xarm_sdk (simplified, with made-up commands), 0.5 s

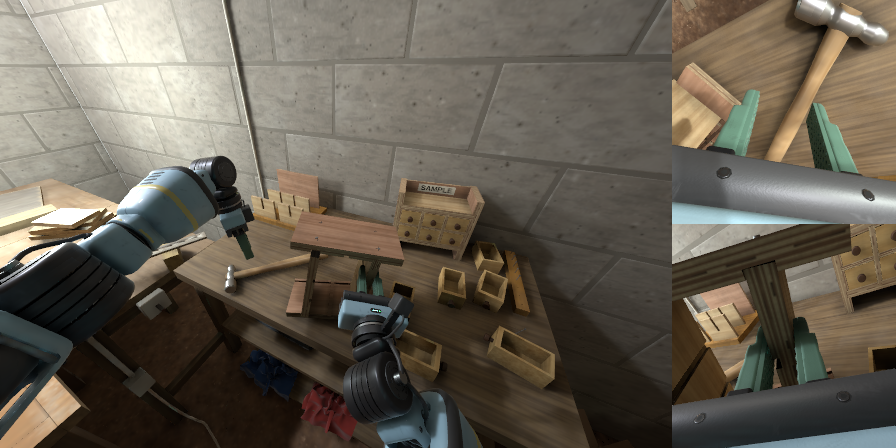R 528 -100 974, 99 -14 -1, -14 -97 -18, 18. L 668 194 939, -11 -16 -98, 91 38 -17, 44. Base. Head -4 35. Camera 201 -6 1330, 82 -6 -57, -7 -100 0
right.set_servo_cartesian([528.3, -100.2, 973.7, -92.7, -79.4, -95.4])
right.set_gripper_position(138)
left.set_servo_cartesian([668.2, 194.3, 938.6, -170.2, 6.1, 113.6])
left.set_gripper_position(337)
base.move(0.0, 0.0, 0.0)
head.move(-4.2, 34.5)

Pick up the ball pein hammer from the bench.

right.set_servo_cartesian([528.4, -100.2, 973.7, -93.0, -79.3, -95.1])
right.set_gripper_position(1)
left.set_servo_cartesian([686.3, 208.2, 900.0, -180.7, 0.5, 105.8])
base.move(-0.1, 0.2, 0.0)
head.move(-4.1, 34.5)
